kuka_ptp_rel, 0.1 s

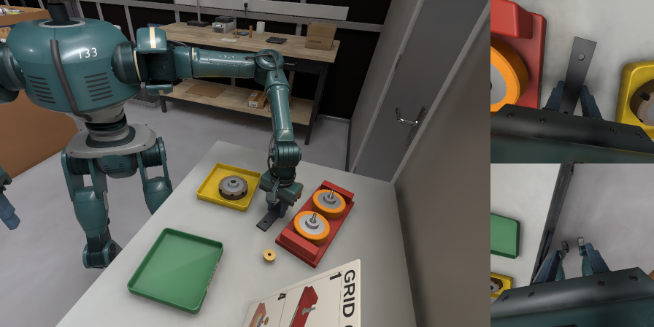R joints 115 26 -112 98 -69 78 -114, 453 -88 206, 0 -1 -100, 0 -100 1, 51. L joints 92 83 -118 93 -92 65 -42, 375 506 12, -1 1 -100, -80 -60 0, 31. Torso joints 434. Base. Camera 837 263 583, -76 22 -61, 25 97 4

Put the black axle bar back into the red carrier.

R: PTP_REL {A1 0.01, A2 0.02, A3 0.00, A4 0.05, A5 -0.01, A6 -0.01, A7 0.02}
L: PTP_REL {A1 0.50, A2 0.43, A3 0.46, A4 0.43, A5 -0.09, A6 0.95, A7 -0.01}
L: GRIP(0.0)
